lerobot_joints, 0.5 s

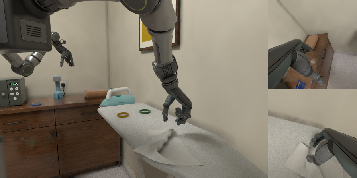R joints -42 74 108 37 -40 93, 275 -683 958, 8 31 -95, 48 -85 -24, 41, tips 18 26 148, 28 85 149, 8 85 149, -12 48 79, -25 46 71. L joints 42 18 102 15 -105 14, 729 265 1195, 0 0 -100, -100 0 0, 114, tips 18 13 147, 25 -124 148, 5 -124 149, -15 -125 145, -33 -123 122. Torso joints 941. Camera -483 -795 1205, 92 35 -15, 35 -93 -1
{"right_j1.pos": -42.2, "right_j2.pos": 74.0, "right_j3.pos": 108.5, "right_j4.pos": 37.5, "right_j5.pos": -39.9, "right_j6.pos": 92.8, "right_grip.pos": 36, "right_thumb_x.pos": 17.8, "right_thumb_y.pos": 26.3, "right_thumb_z.pos": 147.8, "right_index_x.pos": 28.1, "right_index_y.pos": 84.8, "right_index_z.pos": 149.2, "right_middle_x.pos": 7.7, "right_middle_y.pos": 84.8, "right_middle_z.pos": 149.4, "right_ring_x.pos": -11.6, "right_ring_y.pos": 47.8, "right_ring_z.pos": 78.7, "right_little_x.pos": -25.3, "right_little_y.pos": 46.3, "right_little_z.pos": 70.9, "left_j1.pos": 41.7, "left_j2.pos": 17.8, "left_j3.pos": 102.0, "left_j4.pos": 14.7, "left_j5.pos": -104.9, "left_j6.pos": 14.4, "left_grip.pos": 100, "left_thumb_x.pos": 17.9, "left_thumb_y.pos": 12.6, "left_thumb_z.pos": 147.0, "left_index_x.pos": 25.1, "left_index_y.pos": -124.1, "left_index_z.pos": 148.4, "left_middle_x.pos": 4.8, "left_middle_y.pos": -124.5, "left_middle_z.pos": 149.1, "left_ring_x.pos": -14.9, "left_ring_y.pos": -125.3, "left_ring_z.pos": 144.6, "left_little_x.pos": -33.4, "left_little_y.pos": -123.0, "left_little_z.pos": 122.4, "t1.pos": 940.7}

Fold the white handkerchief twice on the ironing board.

{"right_j1.pos": -44.6, "right_j2.pos": 54.7, "right_j3.pos": 125.4, "right_j4.pos": -2.3, "right_j5.pos": -66.5, "right_j6.pos": 103.7, "right_grip.pos": 35, "right_thumb_x.pos": 17.7, "right_thumb_y.pos": 26.4, "right_thumb_z.pos": 147.8, "right_index_x.pos": 27.9, "right_index_y.pos": 85.6, "right_index_z.pos": 150.0, "right_middle_x.pos": 7.8, "right_middle_y.pos": 84.8, "right_middle_z.pos": 149.3, "right_ring_x.pos": -11.7, "right_ring_y.pos": 47.8, "right_ring_z.pos": 78.8, "right_little_x.pos": -25.0, "right_little_y.pos": 46.2, "right_little_z.pos": 70.8, "left_j1.pos": 41.7, "left_j2.pos": 17.7, "left_j3.pos": 102.0, "left_j4.pos": 14.7, "left_j5.pos": -104.9, "left_j6.pos": 14.3, "left_grip.pos": 100, "left_thumb_x.pos": 17.9, "left_thumb_y.pos": 12.6, "left_thumb_z.pos": 147.0, "left_index_x.pos": 25.1, "left_index_y.pos": -124.1, "left_index_z.pos": 148.4, "left_middle_x.pos": 4.8, "left_middle_y.pos": -124.5, "left_middle_z.pos": 149.1, "left_ring_x.pos": -14.9, "left_ring_y.pos": -125.3, "left_ring_z.pos": 144.6, "left_little_x.pos": -33.4, "left_little_y.pos": -122.9, "left_little_z.pos": 122.4, "t1.pos": 940.7}
